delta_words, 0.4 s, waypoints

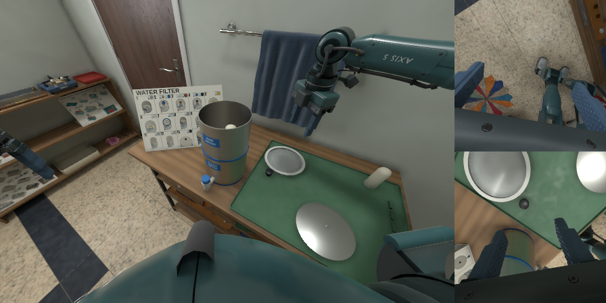R 229 279 398, -1 100 1, 31 2 -95, 60. L -439 260 181, 0 100 1, 95 0 31, 110. Base. Head -8 45. Camera 564, 0 70 71, 100 0 0

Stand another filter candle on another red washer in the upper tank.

R right 135 down 50 near 11 ccw 1 L right 0 tipaway 0 B500500500 E500500
